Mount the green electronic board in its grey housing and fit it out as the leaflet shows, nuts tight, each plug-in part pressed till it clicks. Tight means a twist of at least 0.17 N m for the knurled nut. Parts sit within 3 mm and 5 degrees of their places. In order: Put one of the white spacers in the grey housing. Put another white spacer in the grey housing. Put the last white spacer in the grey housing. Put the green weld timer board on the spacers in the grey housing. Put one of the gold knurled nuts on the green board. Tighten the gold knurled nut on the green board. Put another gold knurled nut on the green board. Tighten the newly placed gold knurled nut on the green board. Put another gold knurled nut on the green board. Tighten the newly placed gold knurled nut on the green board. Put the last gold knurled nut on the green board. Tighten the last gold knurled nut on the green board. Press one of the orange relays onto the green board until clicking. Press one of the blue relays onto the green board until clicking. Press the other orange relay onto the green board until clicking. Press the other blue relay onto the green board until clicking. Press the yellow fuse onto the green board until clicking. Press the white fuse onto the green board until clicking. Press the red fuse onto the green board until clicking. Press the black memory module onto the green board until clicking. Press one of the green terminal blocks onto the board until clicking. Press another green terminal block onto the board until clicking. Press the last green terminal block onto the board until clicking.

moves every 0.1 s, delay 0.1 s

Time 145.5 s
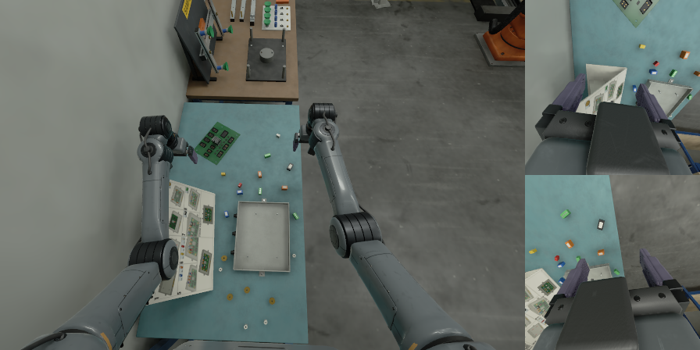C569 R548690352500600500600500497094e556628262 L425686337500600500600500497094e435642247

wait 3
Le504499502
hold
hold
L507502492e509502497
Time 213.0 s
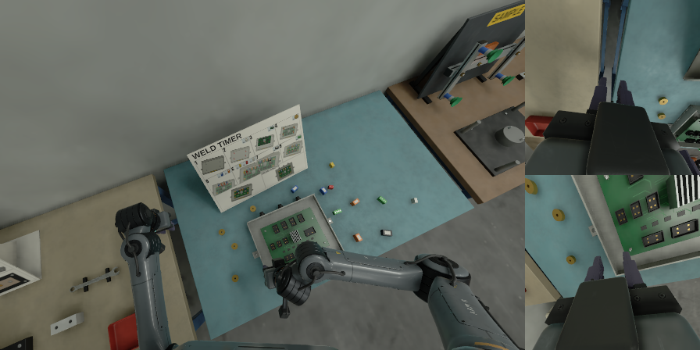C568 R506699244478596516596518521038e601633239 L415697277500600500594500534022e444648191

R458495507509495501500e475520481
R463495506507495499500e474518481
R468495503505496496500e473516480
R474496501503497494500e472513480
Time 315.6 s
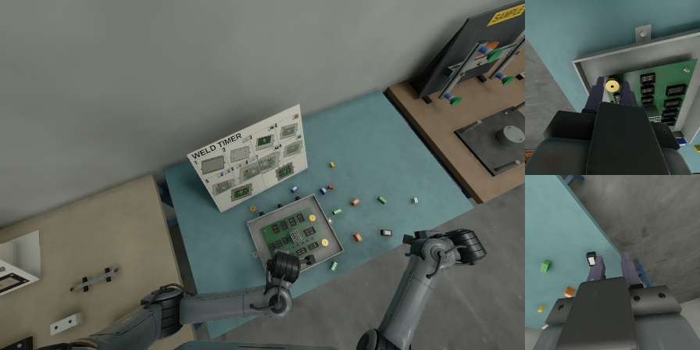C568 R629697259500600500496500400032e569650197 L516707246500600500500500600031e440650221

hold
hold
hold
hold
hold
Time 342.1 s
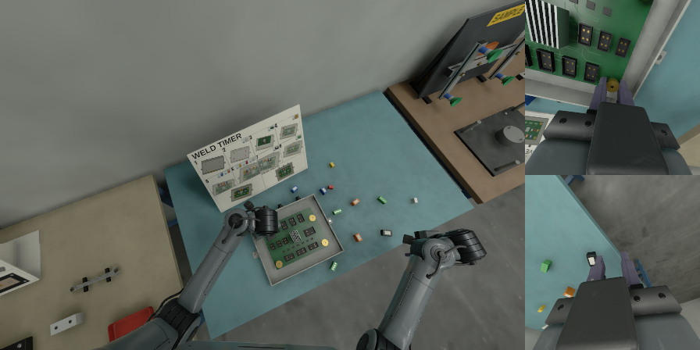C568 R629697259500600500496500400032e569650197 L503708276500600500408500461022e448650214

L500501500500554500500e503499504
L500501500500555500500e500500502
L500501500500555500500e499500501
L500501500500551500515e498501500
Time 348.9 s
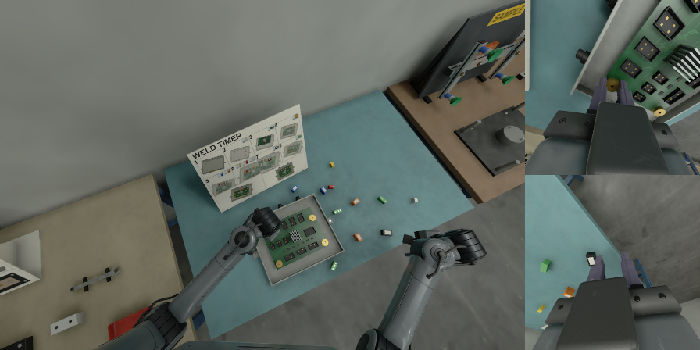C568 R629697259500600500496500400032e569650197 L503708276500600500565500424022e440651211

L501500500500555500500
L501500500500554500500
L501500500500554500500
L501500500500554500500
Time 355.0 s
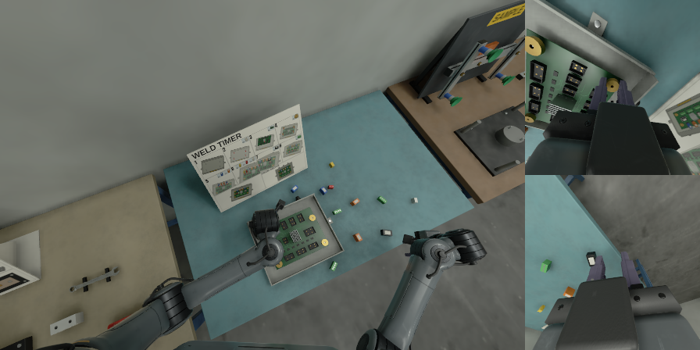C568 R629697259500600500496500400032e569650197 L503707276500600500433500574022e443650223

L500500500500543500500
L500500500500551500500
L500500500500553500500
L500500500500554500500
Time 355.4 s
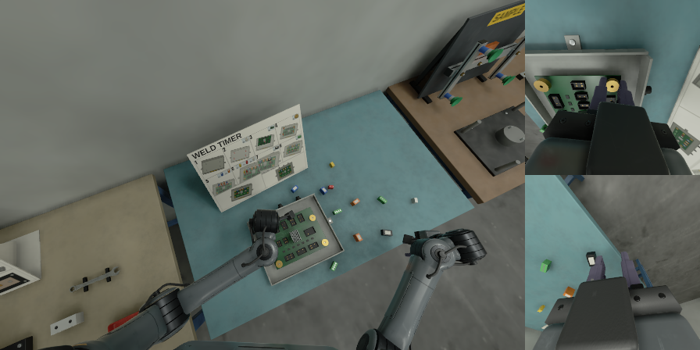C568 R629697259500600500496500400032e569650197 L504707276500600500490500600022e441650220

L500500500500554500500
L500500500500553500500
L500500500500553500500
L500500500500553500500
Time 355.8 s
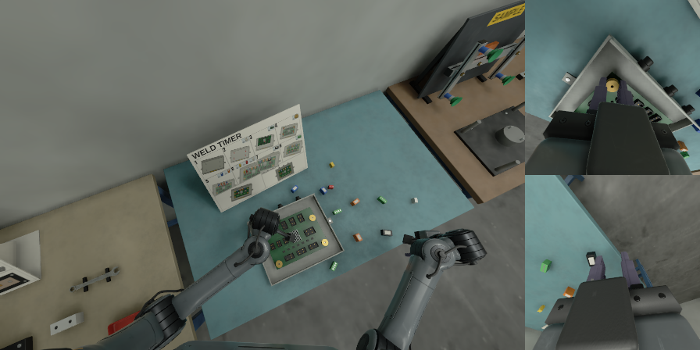C568 R629697259500600500496500400032e569650197 L503707276500600500559500581022e439651216

L500500500500553500500
L500500500500553500500
L500500500500553500500
L500500500500553500500
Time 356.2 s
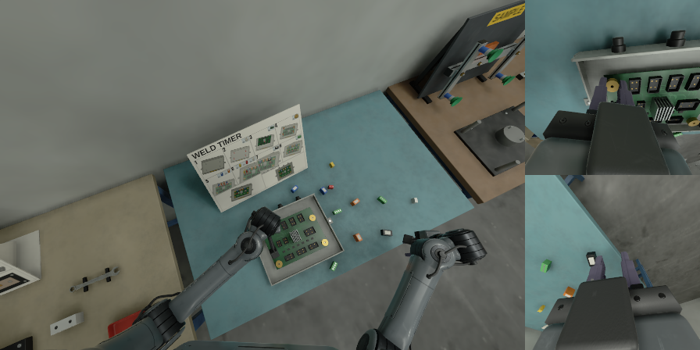C568 R629697259500600500496500400032e569650197 L503708276500600500600500502022e439651213

L500500500500553500500
L500500500500553500500
L500500500500553500500
L500500500500553500500
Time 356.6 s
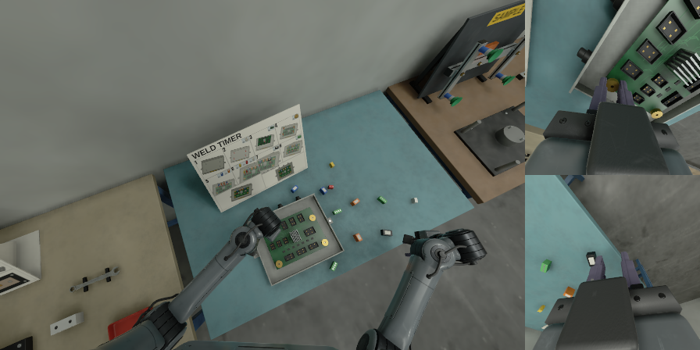C568 R629697259500600500496500400032e569650197 L503708276500600500570500428022e440651211

L500500500500553500500
L500500500500553500500
L500500500500553500500
L500500500500553500500
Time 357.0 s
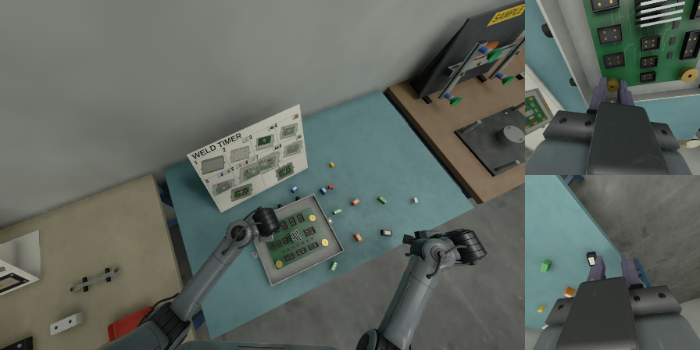C568 R629697259500600500496500400032e569650197 L503708276500600500495500400022e442651211

L500500500500553500500
L500500500500553500500
L500500500500553500500
L500500500500553500500
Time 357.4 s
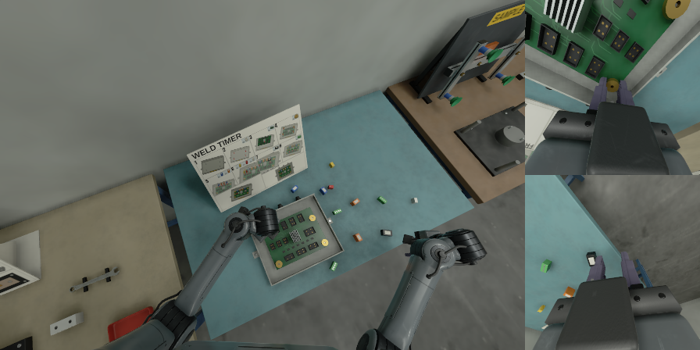C568 R629697259500600500496500400032e569650197 L503708276500600500431500428022e446651213

L500500500500553500500
L500500500500553500500e508498506
L500500500500553500500e503499504
L500500500500553500500e500500501
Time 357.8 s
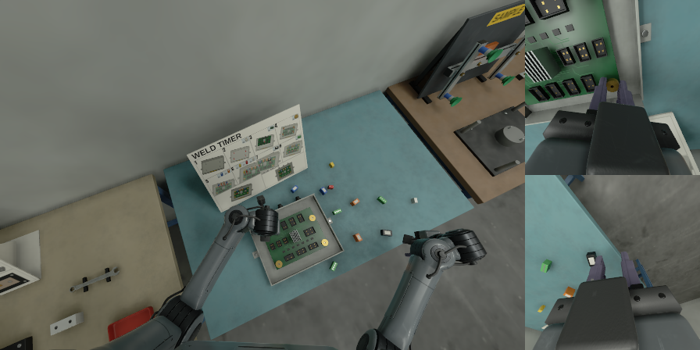C568 R629697259500600500496500400032e569650197 L503708276500600500400500502022e450650215

L500500500500553500500e499500500
L500500500500553500500e500500500
L500500500500550500515
L500500500500531500509e502500501
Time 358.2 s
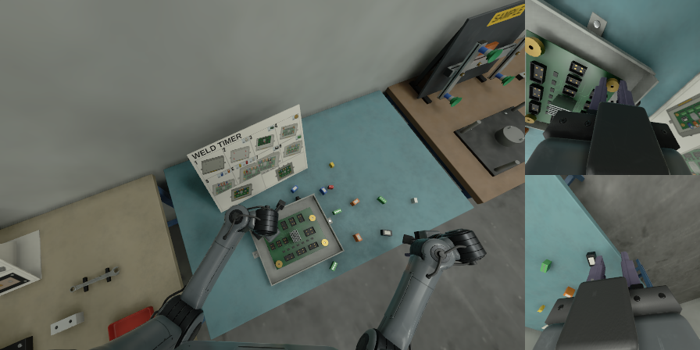C568 R629697259500600500496500400032e569650197 L503708276500600500440500580022e450650215

hold
L500500500500501500500
L501500500500496500500
L500499500500477500500
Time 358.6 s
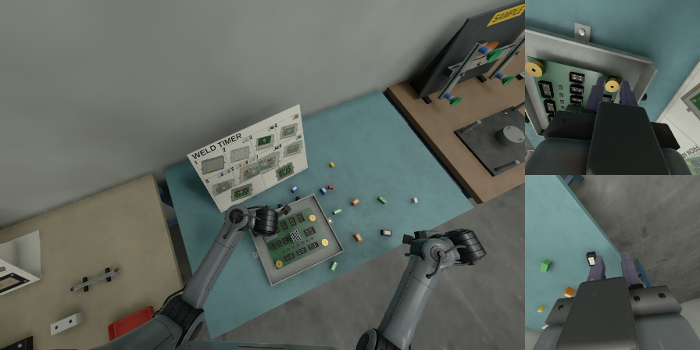C568 R629697259500600500496500400032e569650197 L504708276500600500455500589031e451650216

L499498500500456500500
L500499500500447500500
L501500500501446500500
L500500500501446500500
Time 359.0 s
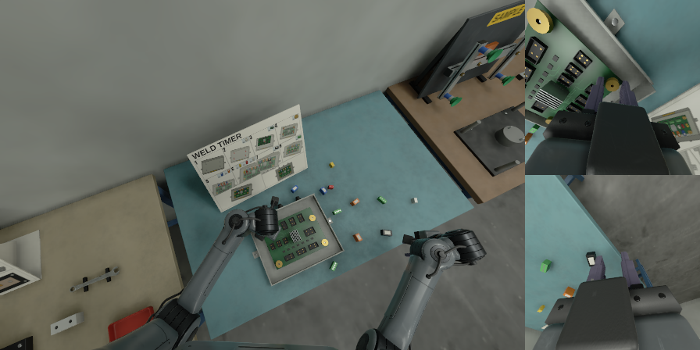C568 R629697259500600500496500400032e569650197 L504707276500600500410500544031e448650214

L500500500500446500500
L500500499500447500500
L500500500500447500500
L499500500500446500500
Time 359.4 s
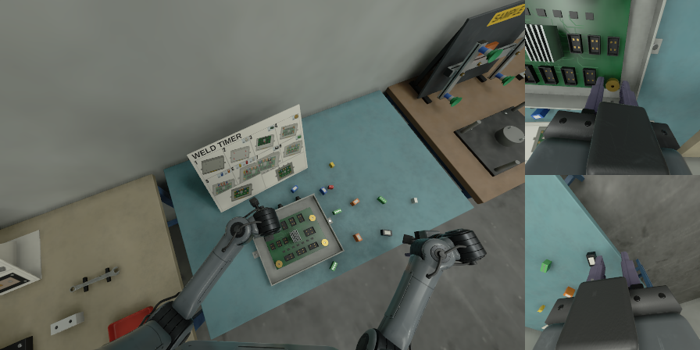C568 R629697259500600500496500400032e569650197 L504707276500600500407500463031e444651212

L500500500500446500500
L500500500501447500500
L500500500501447500500
L500500501500446500500
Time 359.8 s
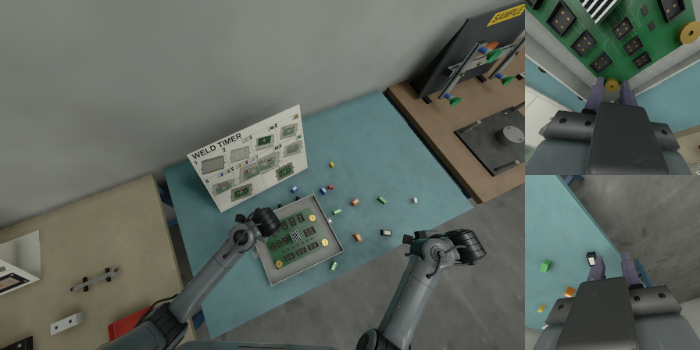C568 R629697259500600500496500400032e569650197 L503708276500600500465500406031e441651211

L501500501500446500500
L500500500500446500500
L499500499500447500500
L500500500500446500500
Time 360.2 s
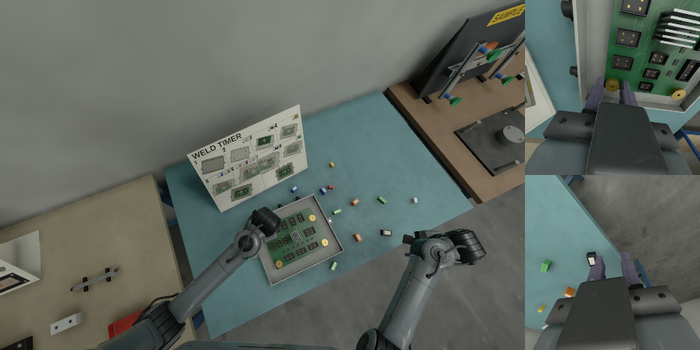C568 R629697259500600500496500400032e569650197 L503708276500600500546500411031e439651212

L501500500500446500500
L501499500500446500500
L500500500500447500500
L499500500500447500500
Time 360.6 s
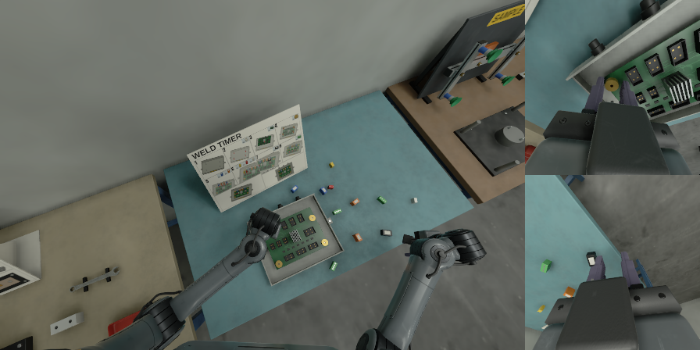C568 R629697259500600500496500400032e569650197 L504707276500600500597500474031e439651215

L500500500500447500500
L500500500500446500500e506499513
L500500500500446500500
L500500500500446500500
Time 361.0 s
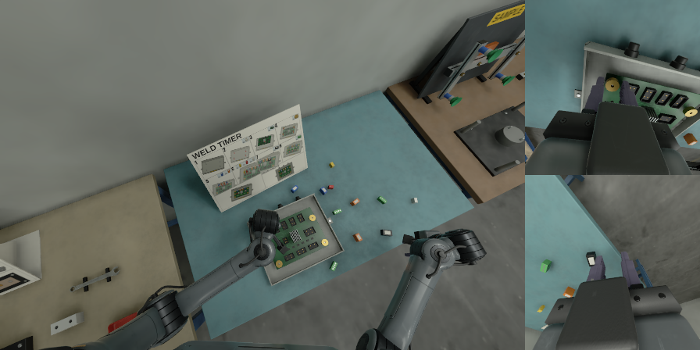C568 R629697259500600500496500400032e569650197 L503707276500600500584500554031e440651219

L500500500500447500500
L500500500500447500500e503499508
L501500501500446500500e500500504
L500500500499446500500e499500501
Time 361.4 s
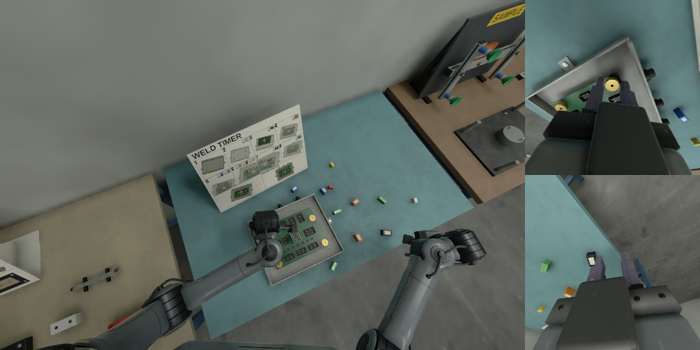C568 R629697259500600500496500400032e569650197 L504707276500600501517499598031e443650223

L499500500499446500500e500500500
L500500500500446500500e500499500
L500500500500446500500e500500500
L500501500500446500500e501500501
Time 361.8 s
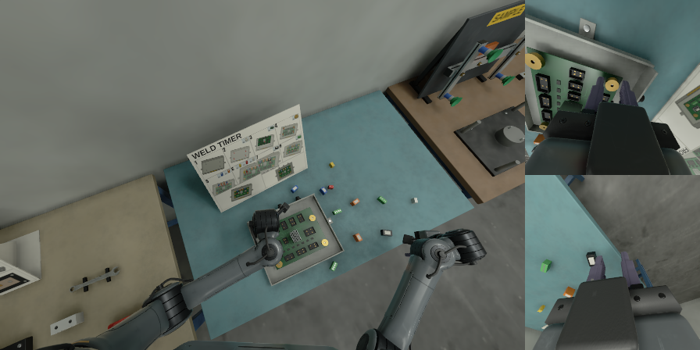C568 R629697259500600500496500400032e569650197 L504707276500600500439500579031e443650223

L500501500500450500500
L500500500500469500500e502499502
hold
hold
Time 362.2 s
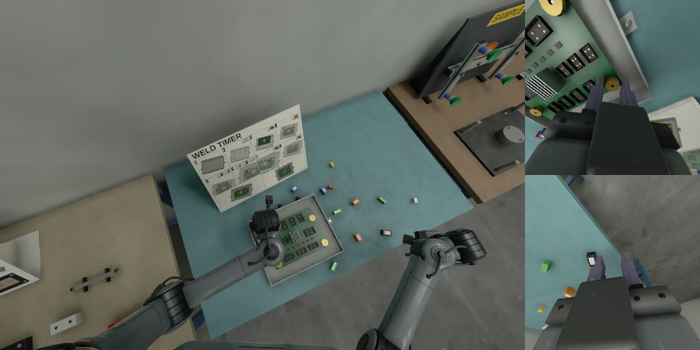C568 R630697259500600500496500400032e569650197 L504707276500600500405500532031e443650224

L500500500500500500500
L501500500500500500482
hold
hold
hold
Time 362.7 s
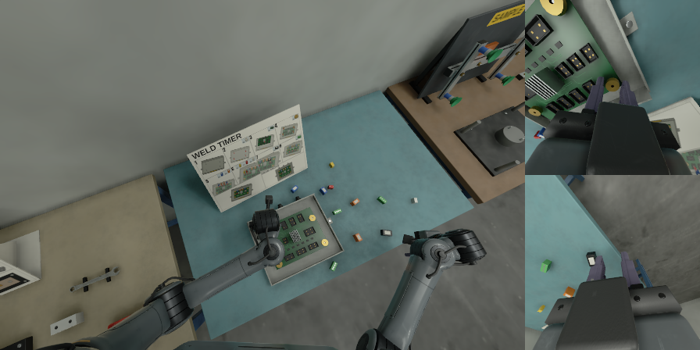C568 R629697259500600500496500400032e569650197 L504708276500600500405500532031e444650224

hold
hold
L500500500500504500500
L500500500500522500500
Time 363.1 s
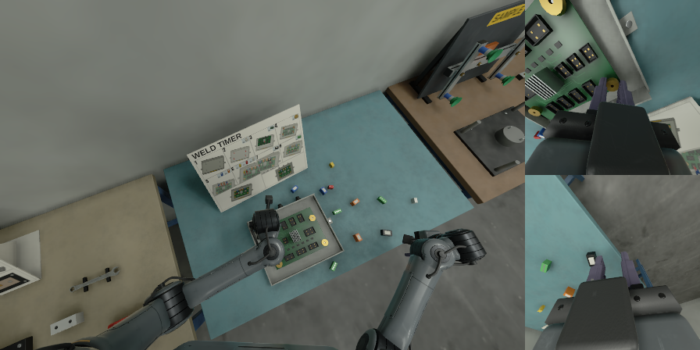C568 R629697259500600500496500400032e569650197 L503708276500600500405500532022e444650224

L500500500500541500500
L500500500500550500500
L500500500500552500500
L500500500500551500500
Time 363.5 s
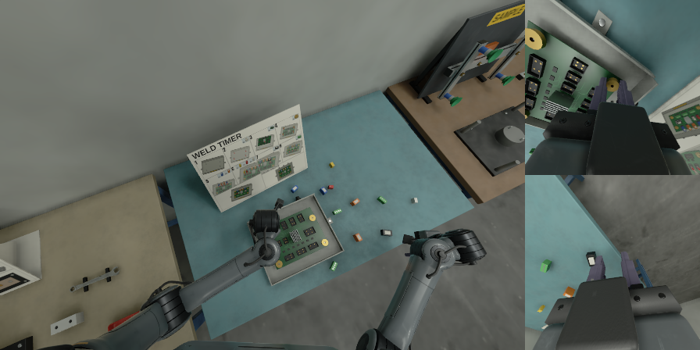C568 R629697259500600500496500400032e569650197 L504708276500600500434500575022e442650221

L500500500500551500500
L500500500500551500500
L500500500500551500500
L500500500500551500500
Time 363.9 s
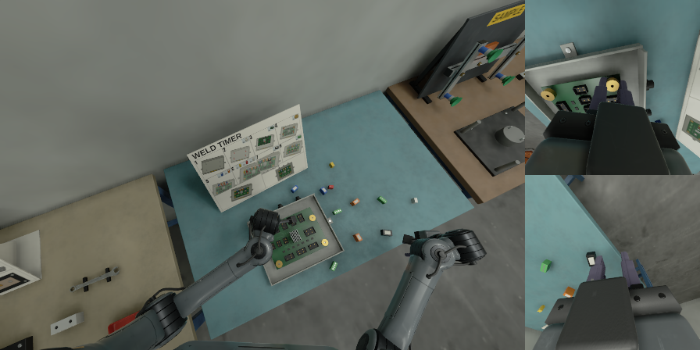C568 R629697259500600500496500400032e569650197 L504708276500600500507500600022e440651217

L500500500500551500500
L500500500500551500500
L500500500500551500500
L500500500500551500500
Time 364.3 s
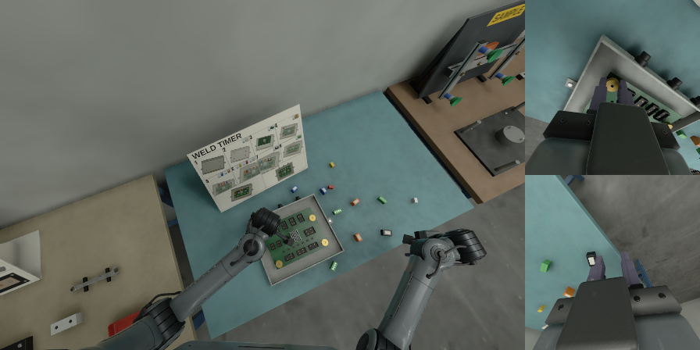C568 R629697259500600500496500400032e569650197 L504708276500600500569500572022e439651214

L500500501500551500500
L500500501500551500500
L500500501500551500500
L500500501500551500500
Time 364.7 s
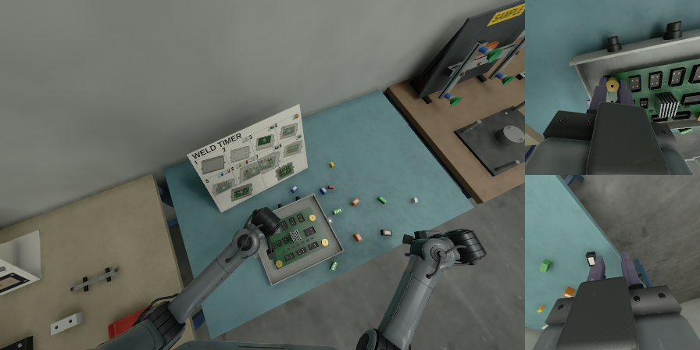C568 R629697259500600500496500400032e569650197 L503708276500600500600500492022e439651212

L501500501500551500500
L501500500500551500500
L501500500500551500500
L501500500500551500500
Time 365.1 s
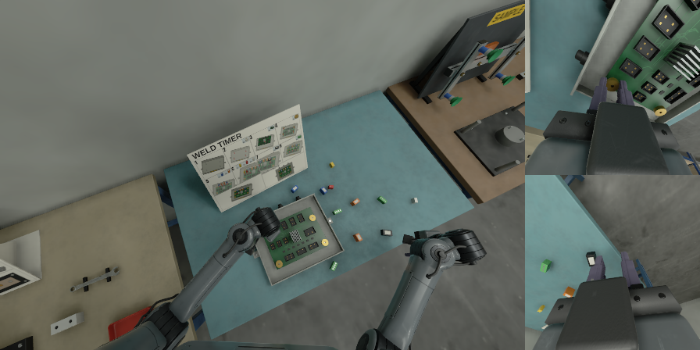C568 R629697259500600500496500400032e569650197 L503708276500600500564500423022e441651211

L501500500500551500500
L501500500500551500500
L501500500500551500500
L501500500500551500500
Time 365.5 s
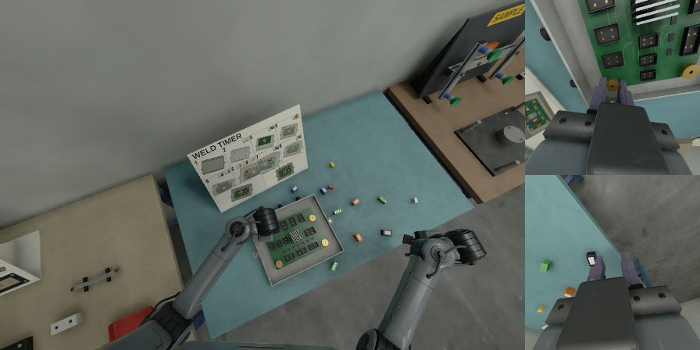C568 R629697259500600500496500400032e569650197 L503708276500600500490500400022e445651212

L501500500500551500500
L501500500500551500500e513498508
L501500500500552500500
L501500500500552500500e505499503
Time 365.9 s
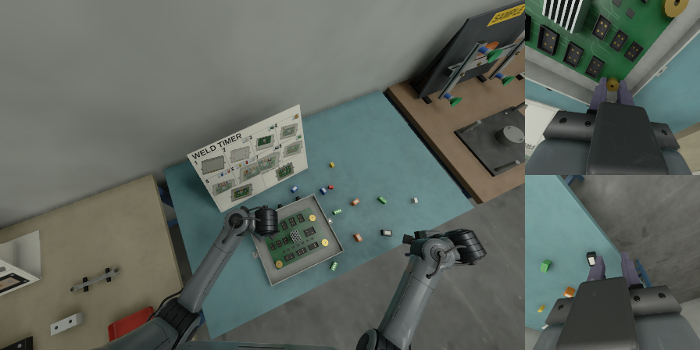C568 R629697259500600500496500400032e569650197 L503708276500600500423500436022e449650214

L501500500500551500500e499500500
L500500500500551500500e499500500
L500500500500550500500e499500499
L500500500500543500500
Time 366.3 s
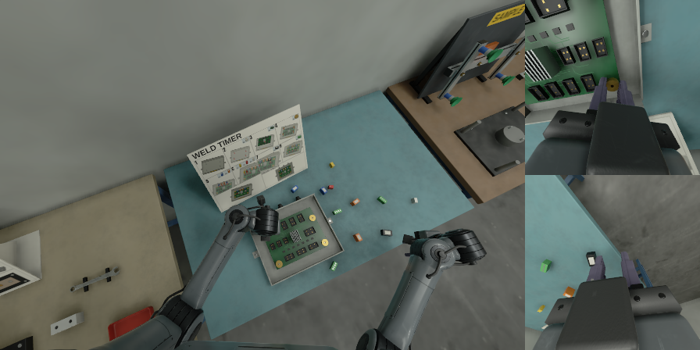C568 R629697259500600500496500400032e569650197 L503708276500600500401500511022e450650216

L500500500500535500500e500500500
L500500500500529500500
L500500500500525500500e499501499
L500500500500523500500
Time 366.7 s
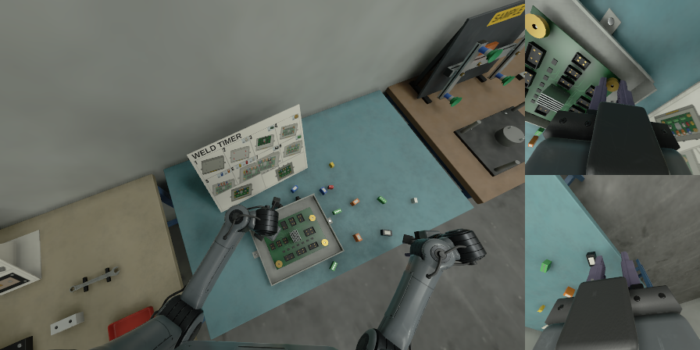C568 R629697259500600500496500400032e569650197 L503708276500600500421500561022e451650216

L500500499500521500500e499500500
L500500500500520500500
L500500500500517500500
L500500500500511500500
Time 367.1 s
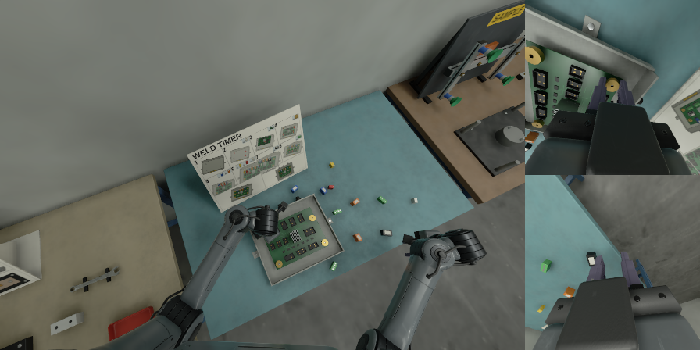C568 R629697259500600500496500400032e569650197 L503708276500600500444500583024e450650215

hold
hold
L500500500500500500514
L500500500500500500508
hold
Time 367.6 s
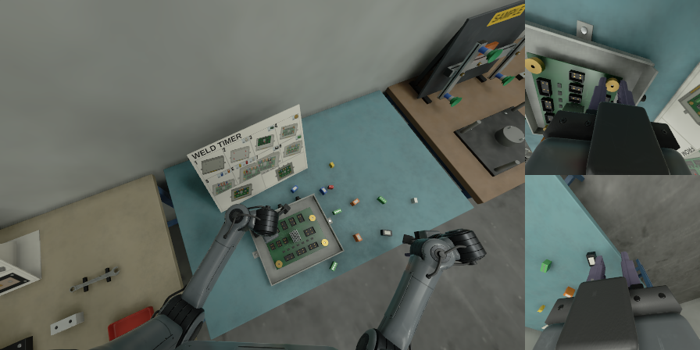C568 R629697259500600500496500400032e569650197 L503708276500600500452500588024e451650216

hold
hold
hold
hold
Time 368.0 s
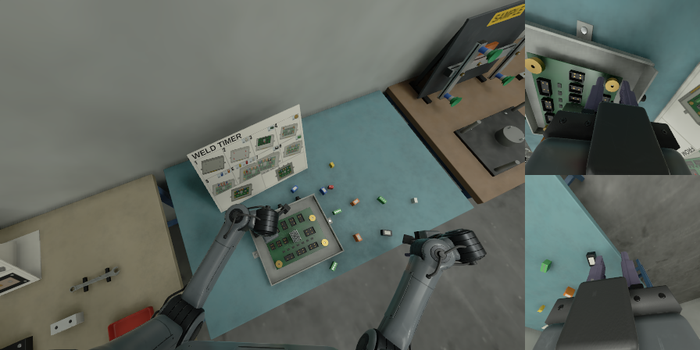C568 R629697259500600500496500400032e569650197 L503708276500600500452500588032e451650216

hold
L500499500
L500498500500496500500
L500499500500478500500
L500500500500458500500
L500500500500449500500
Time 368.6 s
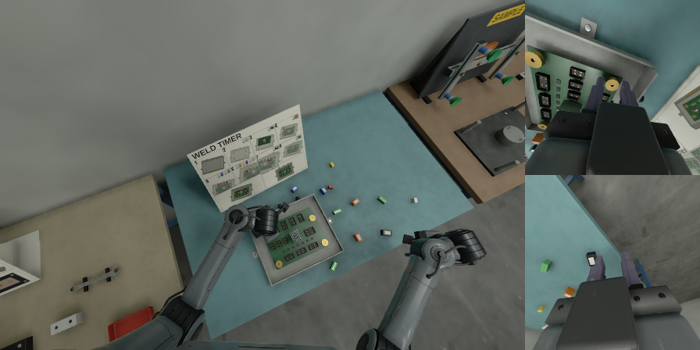C568 R629697259500600500496500400032e569650197 L504707276500600500440500580032e451650215

L500500500500448500500
L500500500500448500500
L500500500501448500500
L500500500501449500500
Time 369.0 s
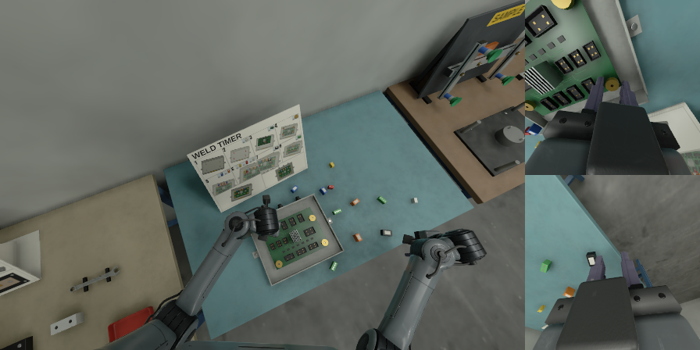C568 R629697259500600500496500400032e569650197 L503707276500600500401500512032e447651212

L500500500500448500500
L500500500500448500500
L500500500500448500500
L500500500500448500500
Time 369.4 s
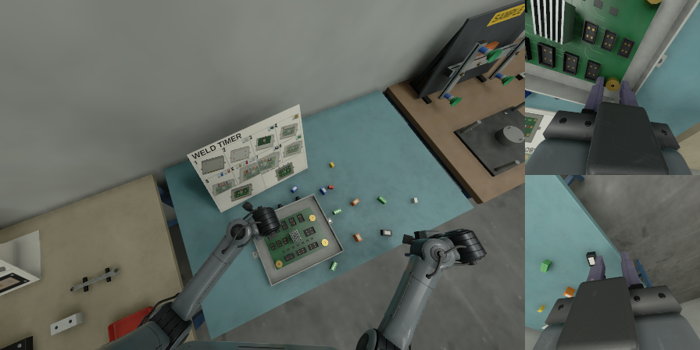C568 R629697259500600500496500400032e569650197 L504707276500600500422500437032e443651211

L500498500500452500500
L497490501501469500500
L492483501501486500500
L481481502500490500500
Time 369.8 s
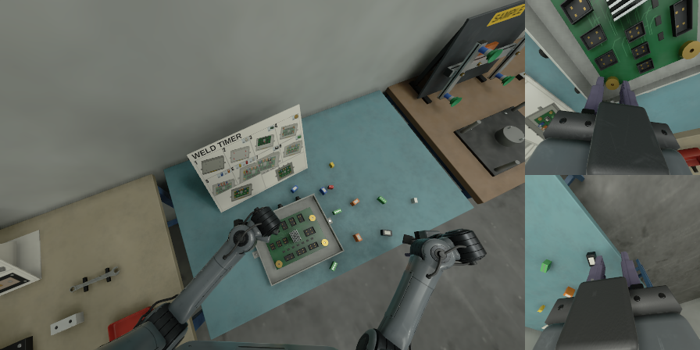C568 R629697259500600500496500400032e569650197 L503706276500600500478500402032e440651211

L470482504499486500500
L465487504500483500500
R498500501500499500517 L464493504500482500500e485499489
R490500503500497500500 L464496505500482501500e487499490
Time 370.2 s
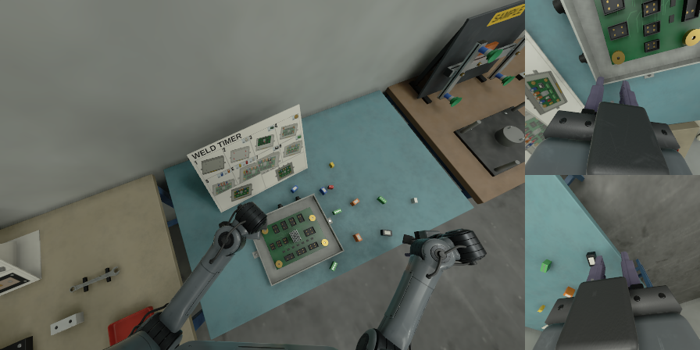C568 R629697259500600500496500400032e569650197 L491698277501600500499500400032e437651205

R479500506500494500500 L465498505500483501500e491499489
R465501510500489500500 L465500504500483500500e493498489
R455501514500486500500 L465500504500482500500
R452503514500485500500 L464500505500482501500
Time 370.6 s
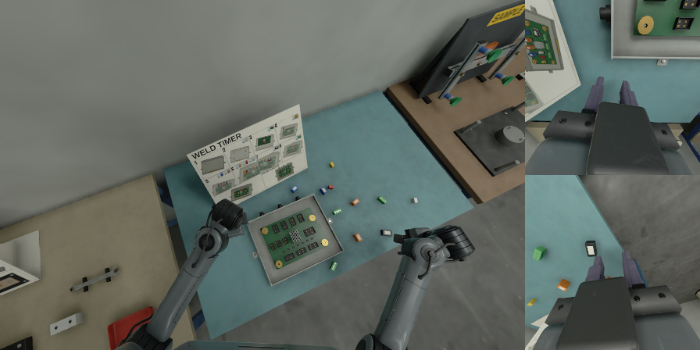C568 R620697262500600500506500400043e567650193 L476697279500600500526500403032e433650200

R455505514501486500500 L465500505500482501500
R459509513501487500500 L465501504500482500500
R465514510500489501500 L466500505500483500500
R477517507500493501500 L471500504500486500500
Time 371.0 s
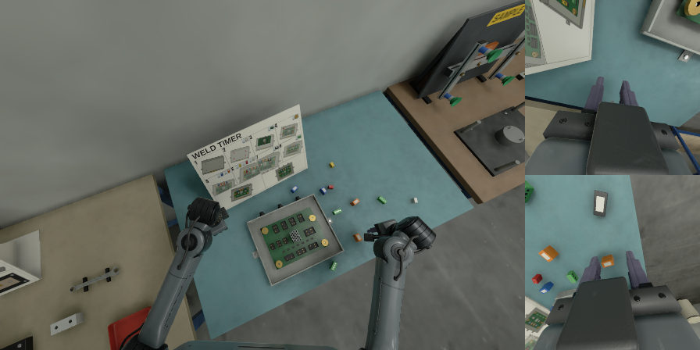C568 R600700268501600500527500404049e564649188 L460697281500600500552500414032e432649195

R487517505500496500500 L478500503500489500500
R494511501500498500500 L488500501500494501500
R499503500 L497500501
hold
